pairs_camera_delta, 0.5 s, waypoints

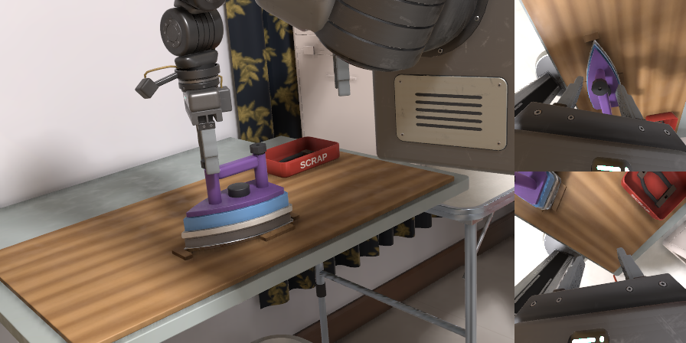R 155 -158 1206, 10 94 31, 3 -32 95, 60. L -77 -19 1064, 11 94 31, -19 -29 94, 60. Base. Camera 1237, -10 -94 -31

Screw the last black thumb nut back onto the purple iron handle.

R: position x=+0 y=+0 z=+0 rotation rx=+0.0 ry=+0.5 rz=+0.1 | L: position x=-20 y=-34 z=-27 rotation rx=+0.0 ry=+0.1 rz=+0.0 | base forward=+0 left=+0 turn_left=+0.0
